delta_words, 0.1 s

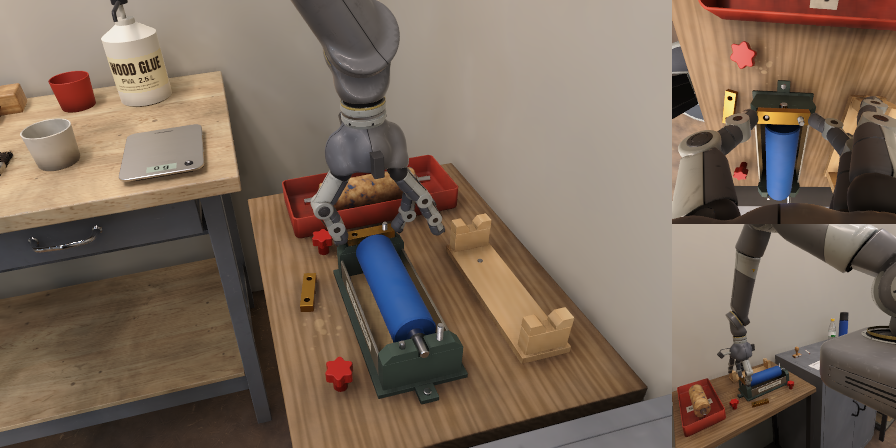R 21 471 648, 2 100 1, 97 -2 23, 68, tips 0 -47 176, 30 107 171, 0 44 178, -30 97 176. Base. Camera 564, -4 58 81, 100 7 0

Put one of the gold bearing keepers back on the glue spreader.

R right 1 down 2 near 1 tipaway 0 close 14t500504500i500502499m500494500r500500500 B500500500
